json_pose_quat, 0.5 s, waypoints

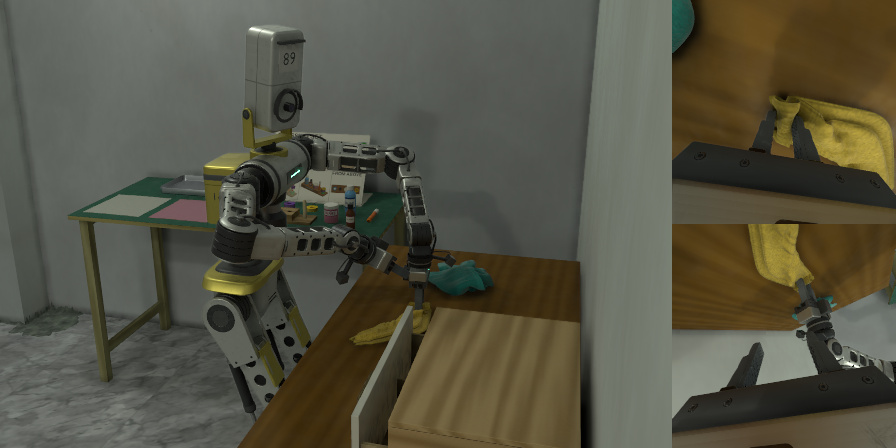R 416 -133 980, 44 69 -58, -81 58 8, 60. L 445 63 796, 1 0 -100, 6 -100 0, 24. Base. Camera 772 -1833 1679, -27 91 -32, 96 28 -2
{"right": {"position": [0.416, -0.133, 0.980], "rotation": [0.392, -0.390, 0.797, 0.242], "gripper": 0.060}, "left": {"position": [0.445, 0.063, 0.796], "rotation": [0.002, 0.999, 0.032, 0.003], "gripper": 0.024}, "base": [0.000, 0.000, 0.000]}

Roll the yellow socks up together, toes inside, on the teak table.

{"right": {"position": [0.431, -0.138, 1.014], "rotation": [0.512, -0.445, 0.702, 0.215]}, "left": {"position": [0.444, 0.059, 0.797], "rotation": [0.000, 0.999, 0.032, 0.000], "gripper": 0.007}}
